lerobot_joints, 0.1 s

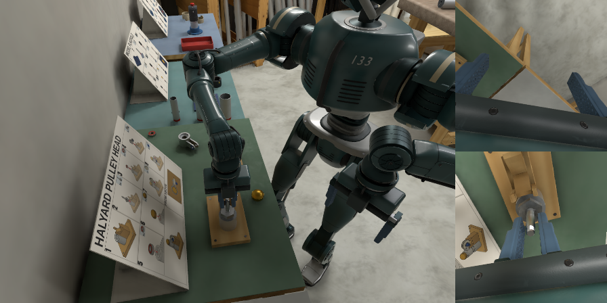R joints 86 14 -95 81 -92 84 -167, 486 -15 124, -1 0 -100, -82 57 1, 20. L joints 92 66 -84 128 -84 95 -118, 350 248 214, -1 -1 -100, 0 100 -1, 110. Torso joints 411. Base. Camera 773 333 746, -46 -55 -69, -75 66 -2
{"right_j1.pos": 86.3, "right_j2.pos": 13.6, "right_j3.pos": -94.6, "right_j4.pos": 80.9, "right_j5.pos": -92.3, "right_j6.pos": 84.3, "right_j7.pos": -167.5, "right_grip.pos": 18, "left_j1.pos": 91.5, "left_j2.pos": 65.9, "left_j3.pos": -84.0, "left_j4.pos": 127.8, "left_j5.pos": -84.4, "left_j6.pos": 95.4, "left_j7.pos": -117.9, "left_grip.pos": 100, "t1.pos": 410.6, "forward.pos": 0.0, "left.pos": 0.0, "turn_left.pos": 0.0}

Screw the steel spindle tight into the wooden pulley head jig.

{"right_j1.pos": 86.3, "right_j2.pos": 13.6, "right_j3.pos": -94.5, "right_j4.pos": 80.9, "right_j5.pos": -92.3, "right_j6.pos": 84.3, "right_j7.pos": -167.7, "right_grip.pos": 0, "left_j1.pos": 91.5, "left_j2.pos": 65.9, "left_j3.pos": -84.0, "left_j4.pos": 127.8, "left_j5.pos": -84.4, "left_j6.pos": 95.4, "left_j7.pos": -117.9, "left_grip.pos": 100, "t1.pos": 410.6, "forward.pos": -0.1, "left.pos": 0.2, "turn_left.pos": 0.0}
